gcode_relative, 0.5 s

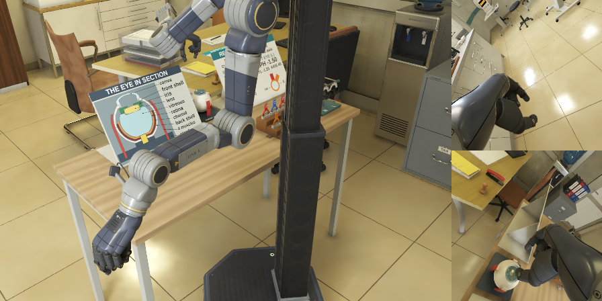R 246 -599 271, 0 1 -100, -80 -61 -1, 25, tips 15 19 125, 15 74 125, 6 44 74, -10 41 66, -21 39 60. L 424 520 185, 0 -1 -100, -74 -67 0, 17, tips 15 -24 125, 15 -69 126, 7 -44 74, -10 -40 66, -21 -39 59. Base. Camera 215 1212 891, -5 -85 -52, -100 8 -2

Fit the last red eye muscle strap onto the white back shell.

M2
